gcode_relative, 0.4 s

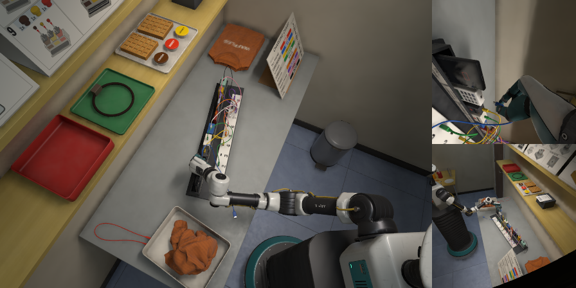R 531 -519 184, -16 -77 -61, 98 -21 0, 0, tips 17 35 125, 17 52 126, 6 44 66, -10 42 59, -22 41 54. Base. Camera 510 -8 1352, -4 -45 -89, -100 5 2

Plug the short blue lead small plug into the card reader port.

G91 G1 X4.2 Y4.4 Z-24.9 A1.9 B3.1 C-1.2 S0.0
M100 (thumb) 0.7 4.7 -2.1
M100 (index) 0.7 -3.9 -1.9
M100 (middle) 0.0 0.5 -2.5
M100 (ring) 0.2 1.0 -1.8
M100 (little) -0.6 0.5 -1.3
